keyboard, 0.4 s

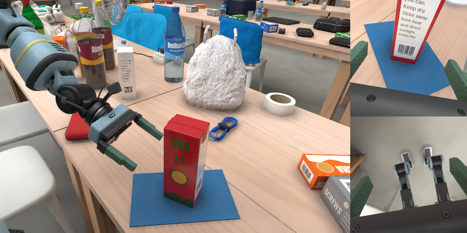R -113 229 20, 0 100 0, -7 0 -100, 110. L -59 353 419, 82 42 -39, -43 1 -90, 110. Camera 457, 1 53 85, 100 -3 0

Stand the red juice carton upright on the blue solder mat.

esc
